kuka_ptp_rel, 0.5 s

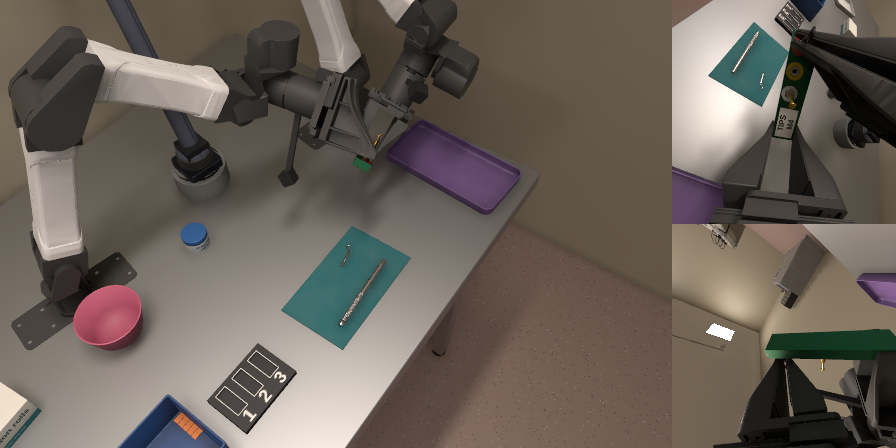R joints 80 20 107 -26 149 -33, 300 140 989, 93 35 -10, -32 67 -67, 4. L joints -13 -18 138 71 42 106, 253 185 930, 5 -75 -66, -84 -38 38, 25. Camera 710 -277 1604, -46 38 -80, 69 73 -4

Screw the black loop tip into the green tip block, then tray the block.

R: PTP_REL {A1 0.03, A2 0.11, A3 0.37, A4 -1.17, A5 0.22, A6 -0.98}
R: GRIP(19.8)
L: PTP_REL {A1 0.18, A2 -0.16, A3 0.04, A4 0.09, A5 -0.11, A6 0.86}
L: GRIP(15.4)
